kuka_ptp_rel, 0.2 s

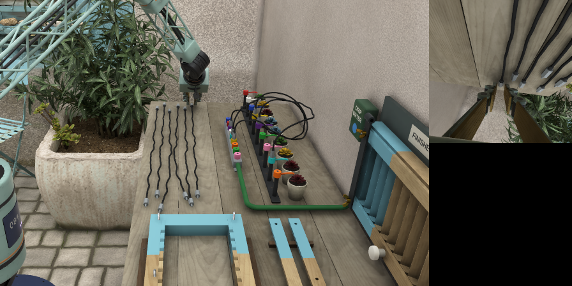R joints -32 47 97 78 38 56, 721 672 37, 0 70 -71, -100 0 1, 22. Torso joints 38. Base. Camera 659 -1164 756, 9 89 -45, 100 -7 5

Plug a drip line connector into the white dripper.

PTP_REL {A1 0.00, A2 0.36, A3 0.01, A4 0.47, A5 -0.07, A6 -0.59}
